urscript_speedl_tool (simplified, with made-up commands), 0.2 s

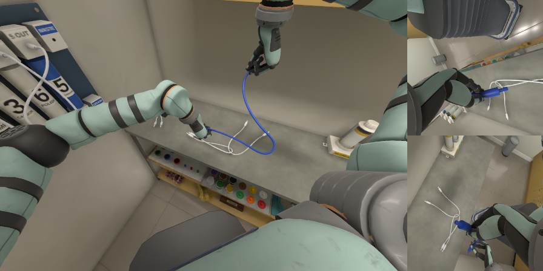R 133 168 388, -34 78 53, 54 62 -57, 0, tips 13 34 105, 14 45 106, 6 38 53. L 12 377 356, 36 62 70, -43 -55 71, 0, tips 13 -32 104, 22 -42 106, 4 -40 104. Base. Head -20 48. Camera 1491, 1 76 65, 100 -1 0

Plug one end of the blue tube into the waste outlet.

right: speedl(in_tool([-0.033, -0.036, 0.155, -0.40, -0.27, -0.49]), a=5)
right: rq_move(255)
right: set_thumb([0.005, 0.023, -0.018])
right: set_index([0.007, -0.020, -0.018])
right: set_middle([0.000, 0.000, 0.000])
left: speedl(in_tool([-0.051, 0.116, -0.148, 0.11, 0.14, 0.44]), a=5)
left: rq_move(255)
left: set_thumb([-0.001, -0.005, 0.000])
left: set_index([0.000, 0.000, 0.000])
left: set_middle([-0.001, 0.006, -0.004])
set_base([0.000, 0.000, 0.00])
set_head([0.00, 0.00])
